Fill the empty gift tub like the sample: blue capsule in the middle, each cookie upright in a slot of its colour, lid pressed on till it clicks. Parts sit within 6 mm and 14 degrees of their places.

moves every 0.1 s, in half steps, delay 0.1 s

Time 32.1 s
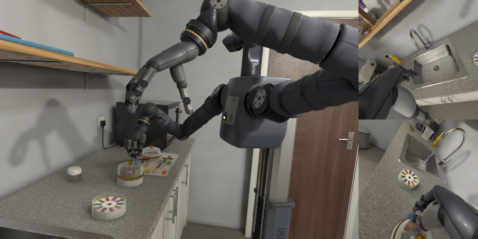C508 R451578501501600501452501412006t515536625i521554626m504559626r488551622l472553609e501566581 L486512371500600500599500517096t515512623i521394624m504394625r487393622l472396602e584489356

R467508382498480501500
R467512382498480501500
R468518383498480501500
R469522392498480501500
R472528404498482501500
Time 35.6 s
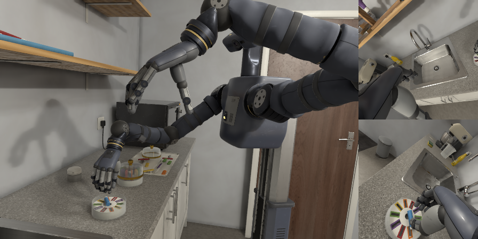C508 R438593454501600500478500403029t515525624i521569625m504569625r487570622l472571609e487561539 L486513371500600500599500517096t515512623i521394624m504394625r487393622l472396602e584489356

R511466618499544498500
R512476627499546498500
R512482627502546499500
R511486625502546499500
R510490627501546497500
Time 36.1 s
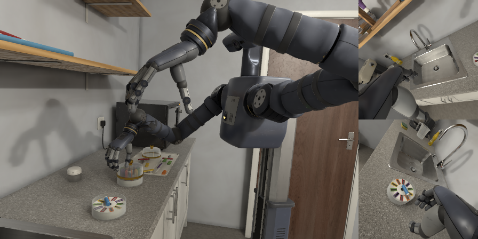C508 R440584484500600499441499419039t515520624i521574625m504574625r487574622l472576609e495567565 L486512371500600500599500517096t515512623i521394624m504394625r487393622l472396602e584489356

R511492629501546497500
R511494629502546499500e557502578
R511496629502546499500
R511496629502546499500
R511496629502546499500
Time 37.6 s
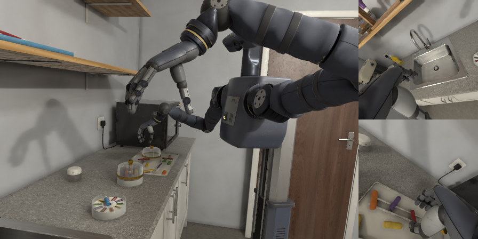C508 R450581588499600499406500534039t515520624i521574625m504574625r487574622l472576609e543558613 L486512371500600500599500517096t515512623i521394624m504394625r487393622l472396602e584489356

R512516627502546499500
R510520621502544499500
R510524610499542498500
R508528585499534498500
R505530556502524499500e501504497
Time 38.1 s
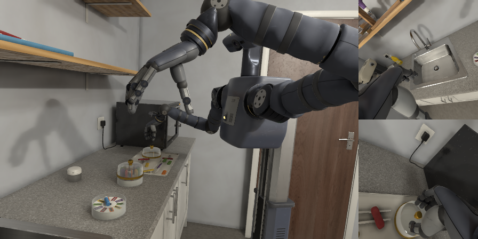C508 R453586623500600499430501571039t515520624i521574625m504574625r487574622l472576609e549560612 L486512371500600500599500517096t515512623i521394624m504394625r487393622l472396602e584489356

R503522529502512499500
hold
R500502500
hold
hold
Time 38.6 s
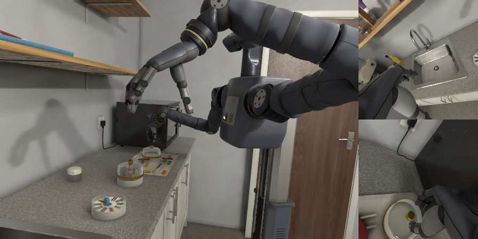C508 R454589629500600499436500577039t515520624i521574625m504574625r487574622l472576609e549560612 L486512371500600500599500517096t515512623i521394624m504394625r487393622l472396602e584489356

hold
Rt500499500i499501500m500499500
Rt500493502i498509502m500491495r500496498l500499500
Rt500482502i497520502m501475479r501479487l503487497
Rt501476500i496526499m501473464r502467466l506468483
Rt501476497i496522496m501481460r502473457l507464461
Rt500484497m501493475r502488460l504478457
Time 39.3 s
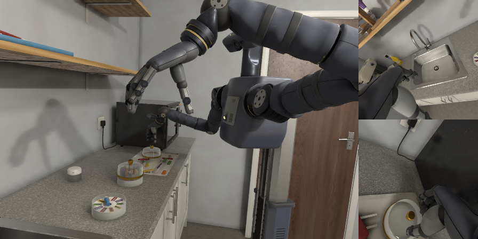C508 R454589629500600500436500577053t515504626i518593627m505550604r488552607l475560605e549560612 L486512371500600500599500517096t515512623i521394624m504394625r487393622l472396602e584489356

Rm501498488r501498478l501494472
Rm501499494l500501488
Rm500500495r500500497
Rl500501497
R499494492t500507502i499487502
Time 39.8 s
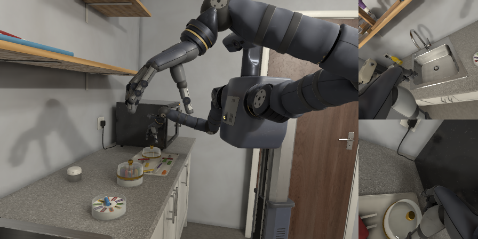C508 R454589629500600500436500577072t515488623i516606624m506543575r490540567l479539562e549560612 L486512371500600500599500517096t515512623i521394624m504394625r487393622l472396602e584489356

R497484475496494501500t500511502i499483502
R493478451493488503500t500511501i499485501
R491478424491482504500t500511500i500489500
R486482402490478502500t500509500i500490500
R486486389488476503500t500510500i500489500e481506495
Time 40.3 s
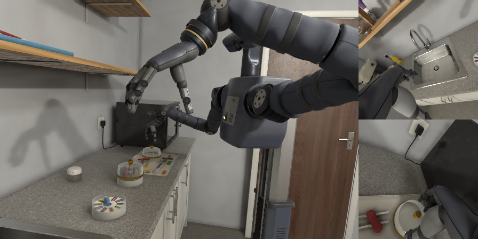C508 R452585616498600494428503570047t515502625i515586626m506543574r490540566l479539560e547561611 L486512371500600500599500517096t515512623i521394624m504394625r487393622l472396602e584489356

R484488386486476503500t500510500i500489500e477506492
R486490385484474504500t500509500i500488500
R485492383484474504500t500509500i500494500
R483494384486474503500t500509500i500494500
R483494384486474503500t500510500
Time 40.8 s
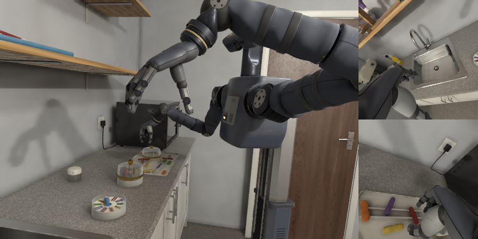C508 R448582587498598483415507552027t515515625i515571626m506543574r490540566l479539560e541563608 L486512371500600500599500517096t515512623i521394624m504394625r487393622l472396602e584489356

R483496384484474504500t500501499i500494499r500500499
R483498384484476504500t501505498i501491498m500500498r500500497l500500498
R483498382486476503500t500503500i500500499m500501500r499500500l501500500
R485500383486474503500i500503500r500500501
R483500384484474504500l500500501
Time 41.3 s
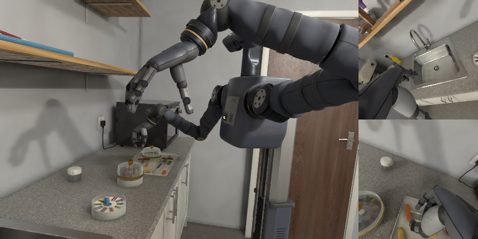C508 R444581555500596471405509530015t515524624i516564624m506543573r490540565l479539559e529569599 L486512371500600500599500517096t515512623i521394624m504394625r487393622l472396602e584489356

R483502384484474504500t500501500m500500501
R483502384487474505500
R483504384487476505500
R483504384486476503500
R483506384486474503500
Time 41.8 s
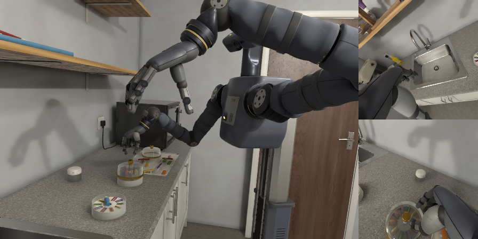C508 R439582522505591460400508505015t515526624i515568625m506544574r490540566l478539560e517575584 L486512371500600500599500517096t515512623i521394624m504394625r487393622l472396602e584489356

R483506384484474504500
R485508383484476504500
R483512384486476503500
R483514384487476505500
R481516385485476506500
